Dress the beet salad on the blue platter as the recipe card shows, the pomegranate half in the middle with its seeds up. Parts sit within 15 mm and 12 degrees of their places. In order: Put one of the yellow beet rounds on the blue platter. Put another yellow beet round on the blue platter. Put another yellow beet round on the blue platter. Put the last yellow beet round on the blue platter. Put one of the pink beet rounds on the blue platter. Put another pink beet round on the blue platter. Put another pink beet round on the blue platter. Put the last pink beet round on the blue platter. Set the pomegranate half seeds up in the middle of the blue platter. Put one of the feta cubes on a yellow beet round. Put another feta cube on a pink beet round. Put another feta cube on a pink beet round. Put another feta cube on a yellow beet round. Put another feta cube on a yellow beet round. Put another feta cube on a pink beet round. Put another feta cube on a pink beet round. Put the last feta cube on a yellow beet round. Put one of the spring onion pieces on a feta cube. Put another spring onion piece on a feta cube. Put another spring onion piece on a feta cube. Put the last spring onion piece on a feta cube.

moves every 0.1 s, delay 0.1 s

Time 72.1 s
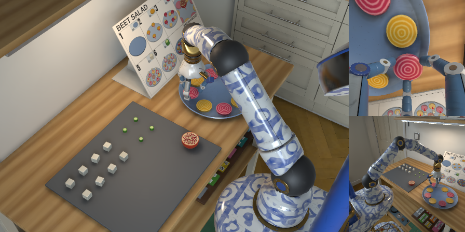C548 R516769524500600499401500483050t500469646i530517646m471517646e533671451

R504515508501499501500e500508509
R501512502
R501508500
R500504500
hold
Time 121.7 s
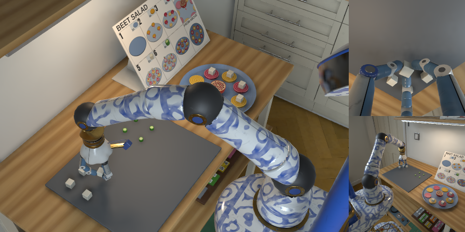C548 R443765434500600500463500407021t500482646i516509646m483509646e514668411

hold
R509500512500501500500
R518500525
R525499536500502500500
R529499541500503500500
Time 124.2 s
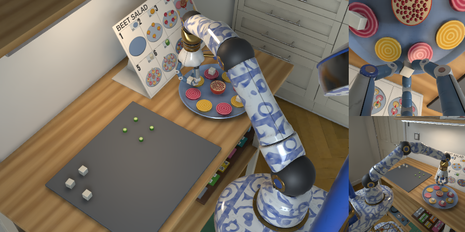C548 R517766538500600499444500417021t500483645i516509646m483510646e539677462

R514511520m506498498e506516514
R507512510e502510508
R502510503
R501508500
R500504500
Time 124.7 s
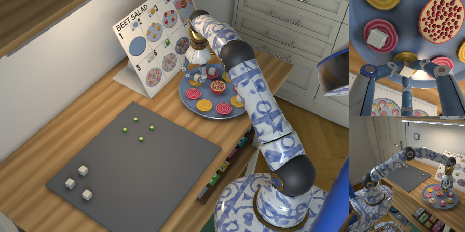C548 R522771545500600500443500418021t500483645i516509646m483510646e542685469

R500501500
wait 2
Rt500501500i497499499m503499499
R500500500t500501500i499500500m501500500
Rt500499500i501501500m499501500
Rt500498500i502501500m498501500
Rt500497500i502501500m498501500
R500498500t500497500i502502500m498501500
R500491500t500491500i508505500m493504500
R498484498t500491500
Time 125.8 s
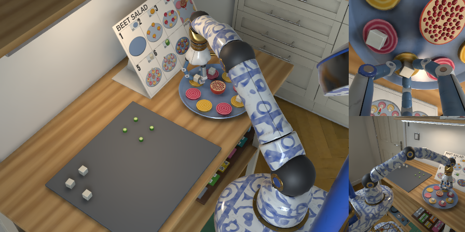C548 R522772545500600500443500418026t500480646i519510646m481511646e542685469

R490480488
R480480477t500497500
R470486467500501500500t500499501
R466493461t500499501
R464498459
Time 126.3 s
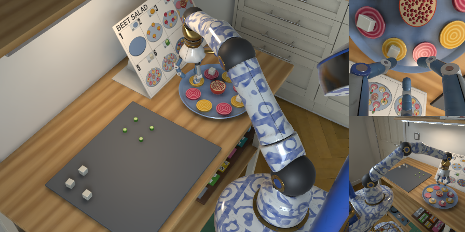C548 R514763536500600501442501418043t500471646i526515646m474515646e539677462

R463499459e483487474
R464500459499500500500
R463500458
R464499459
R464499460
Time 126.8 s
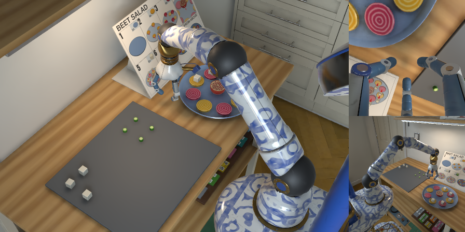C548 R494762514500600501442500418043t500470647i526515646m474515646e531669448

R464500459
R464500459
R464500459500501500500
R464500460e484502479
R463500459e483504479
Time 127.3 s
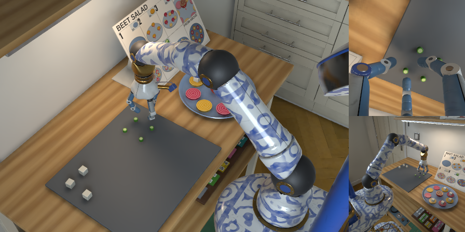C548 R474762492500600501442500419044t500470647i526515646m474515646e525667437

R463500459499500500500e485506481
R464499459
R464499459
R463500459
R464501460500501500500
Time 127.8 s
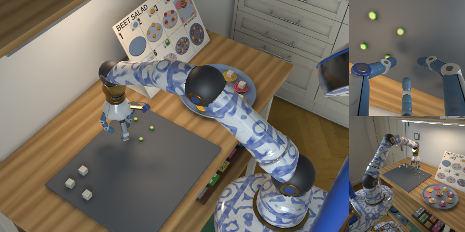C548 R454762469500600500441500419044t500470647i526515646m474515646e516670426

R464500460
R464500460
R467502463
R472504468
R480507477
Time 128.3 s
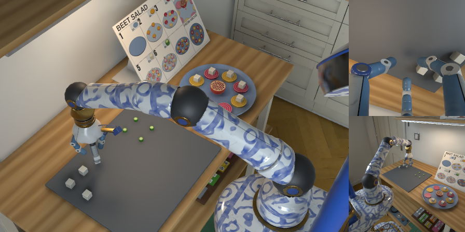C548 R434763448501600500440501420044t500470647i526515646m474515646e507679418

R487508486
R494505494
R498502498
hold
hold
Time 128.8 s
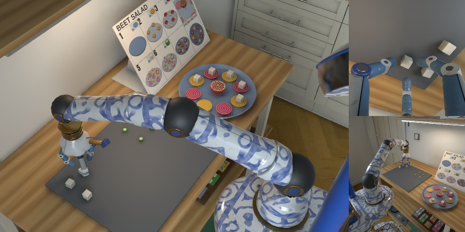C548 R428765441500600500440500420044t500470647i526515646m474515646e503684416

R499509501t500503500i498499500m501499501
R499518501t500509500i493496500m506497501
R500519501500499500500t500512500i490494500m510495500
R500514500t500511500i490494500m511494500
R500507500t500503499i496498499m505497498
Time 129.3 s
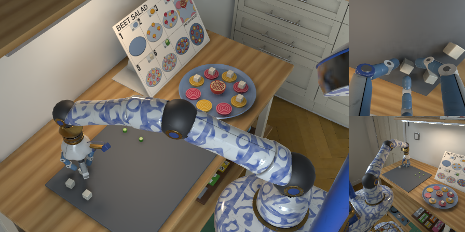C548 R427772441500600500441500419031t500478647i521512647m479512647e502687416

Rt500502500i499500500m501499500
Rt500503499i496499498m504498498
Rt500506498i493497497m507496497
hold
hold
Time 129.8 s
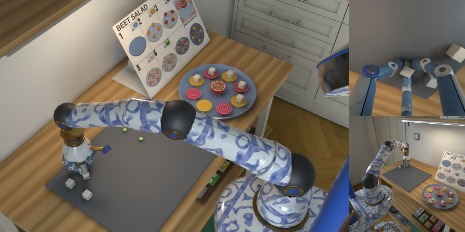C548 R427773441500600500441500419020t500484646i517509646m483509646e501687416

R500496500t500503499i494497498m506497498
R501490500e501496496
R505481503
R509476505
R508483504
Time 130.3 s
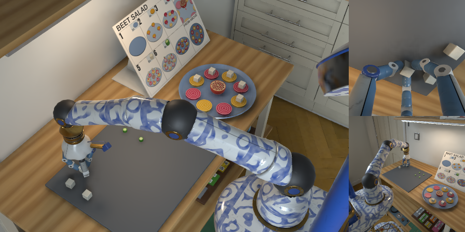C548 R428769442500600500441500419020t500484646i516509646m483509647e502685415

hold
hold
hold
R512500507
R526500515
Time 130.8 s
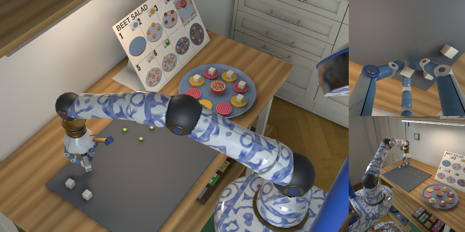C548 R430765443500600500441500419020t500484646i516509646m483509647e504682415

R538498522
R543499526
R546499527
R546499527
R547499527
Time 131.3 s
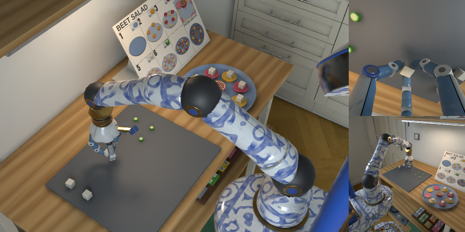C548 R449765454499600500441500419020t500484646i516509646m483509647e515668419

R546500527e521483507
R547500527e521485507
R546499527500499499500e521487508
R546499527
R546499527
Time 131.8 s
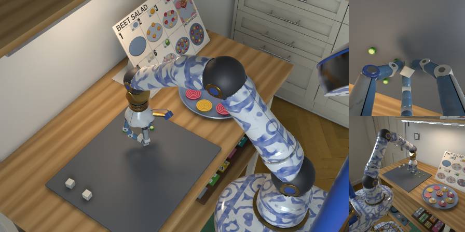C548 R475765469499600500442500419020t500484646i516509646m483509647e528659424

R546500527m507498498
R546500528
R546500527
R546500527
R546499527
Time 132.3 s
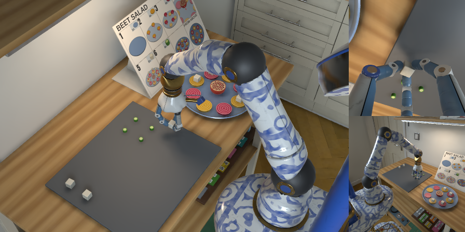C548 R500765483500600500442500419020t500484646i517509646m484509647e539654430

R546499527
R546500527500500500500e512499511
R546500527
R546501527
R544502527
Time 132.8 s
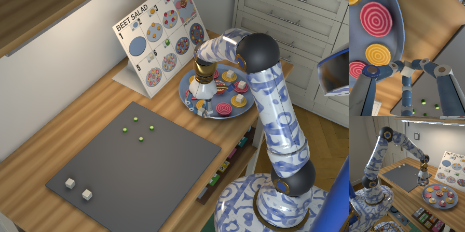C548 R526765498500600500442500418020t500484646i517509646m484509647e547653436

R538505523
R530508518500499500500
R518510511
R510512505
R504511502
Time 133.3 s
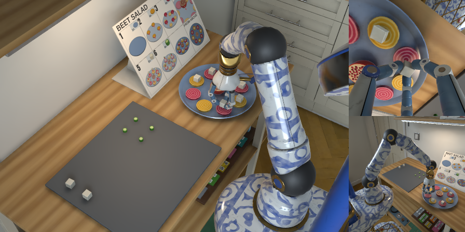C548 R544769509499600499443499418020t500484646i517509646m484509647e552656445

R501508500
hold
R499501499
hold
hold
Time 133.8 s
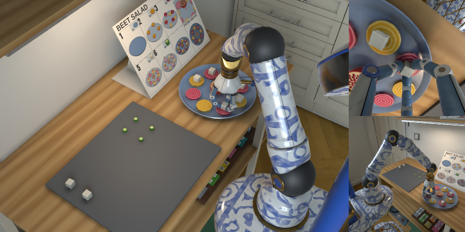C548 R545772509500600500443500418020t500483646i517509646m484509647e552657447

R500500500t500502499i495498498m505498497
Rt500501499i498499499m502499499
Rt500499500i501500500m499500500
Rt500499500i501501500m499501500
Rt500498500i502501500m498501500
R499498500t500497500i502502500m498502500
R500491500t500493500i505503500m495503500
R498484498t500489500i508506500m492505500
R488480490i506504500
R476481480
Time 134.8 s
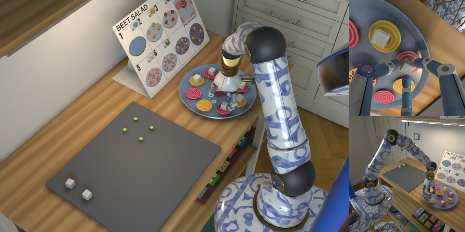C548 R545768509500600500443500418034t500476646i522512647m478512647e553656445

R465487471i501501500
R459493467
R457498465e488495478
R457500464
R457500464
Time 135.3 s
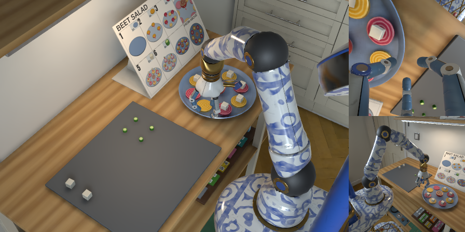C548 R526762494500600500443500418044t500470646i526515647m474515647e549651433

R457499465500500500500
R457500465
R457500465
R457500465499500500500
R457500465
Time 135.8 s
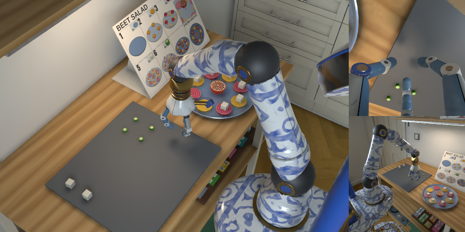C548 R502762475500600501443501418044t500470646i526515647m474515647e543650424

R458500465
R458500465
R457500465
R456500464e479509485
R456499465
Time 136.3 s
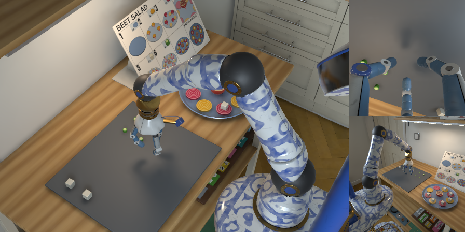C548 R478762455501600500443500418044t500470646i526515647m474515647e534654418

R457500464
R458500465
R457500465
R457500465
R458501466
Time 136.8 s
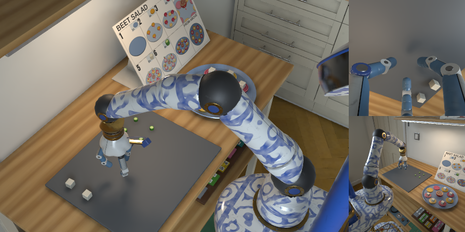C548 R454762436501600500443500418044t500470646i526515647m474515647e521661411

R462502469
R466504472
R475507480500500501500
R484508488
R493505494
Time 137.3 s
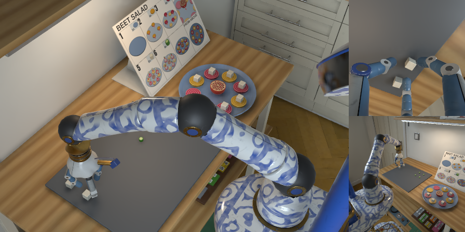C548 R435764420501600500443500418044t500470646i526515647m474515647e510673406

hold
hold
hold
R499510501500501500500t500505500i495497500m505497500
R499519502500502500500t500510500i490495500m510494500
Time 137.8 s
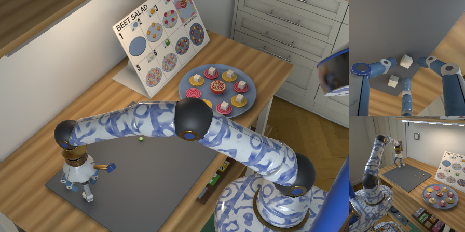C548 R433765419500600500443500418044t500470646i526515647m474515647e508674405

R499519501500502500500t500511500i490494500m511494500
R501514500t500501500i498499499m503499499e496506496
R501507500t500504498i494496497m507497497
Ri494497497m506497497
R500500501t500505499
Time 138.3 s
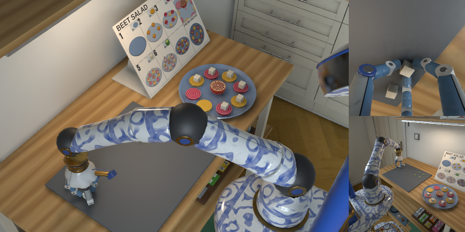C548 R433773419500600500441500419025t500479646i518510646m482510646e506678404

Rt500502500
hold
R500499500
R500495500
R501490501
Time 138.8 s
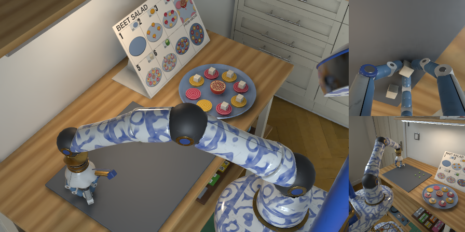C548 R433773419500600500441500419021t500482645i517508646m483509646e506678405

R504482505
R506477508
R505483506
hold
Rm505499498
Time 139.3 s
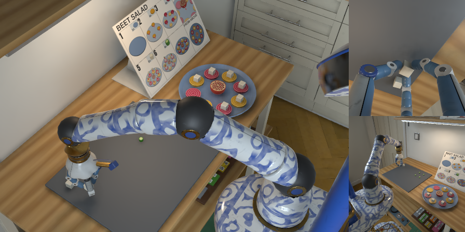C548 R435765422500600500441500419021t500482645i517508645m483509646e509673406

R500500500
R502500502t500502499
R509500511
R517499523
R525499534
